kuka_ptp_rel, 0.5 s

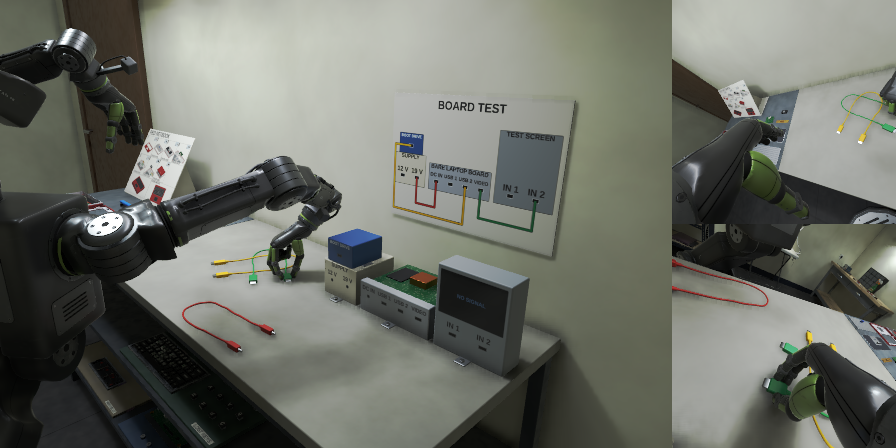R joints -66 130 33 58 159 -90 -116, 451 -409 15, -12 -1 -99, -26 96 2, 15, tips 14 31 124, 25 60 126, 6 62 124, -10 40 61, -20 38 55. L joints 137 6 -78 88 100 -103 85, 355 -68 358, 0 0 -100, -100 0 0, 96, tips 15 12 123, 21 -106 124, 4 -106 125, -13 -107 122, -28 -104 102. Torso joints 326. Base. Camera -656 -697 521, 94 13 -31, 14 -99 0

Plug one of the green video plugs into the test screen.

R: PTP_REL {A1 19.70, A2 -12.05, A3 -5.42, A4 15.01, A5 -4.34, A6 6.02, A7 19.95}
R: GRIP(0.4)
L: PTP_REL {A1 0.10, A2 -0.03, A3 0.07, A4 0.09, A5 0.07, A6 -0.06, A7 0.14}
